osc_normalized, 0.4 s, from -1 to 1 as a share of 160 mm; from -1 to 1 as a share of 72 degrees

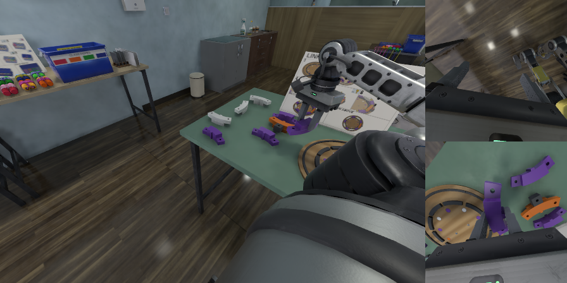R 190 -601 133, 0 0 -100, 93 -36 0, 35. L 360 330 143, 0 0 -100, -60 -80 0, 110. Base. Head -46 40. Camera 99 -61 430, 53 -55 -64, -72 -70 0

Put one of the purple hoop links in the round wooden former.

[0.000, 0.000, 0.000, 0.000, 0.000, 0.000, 1.00, 0.000, 0.000, 0.000, 0.000, 0.000, 0.000, -1.00, -0.726, -0.001, 0.001, 0.000, 0.000]
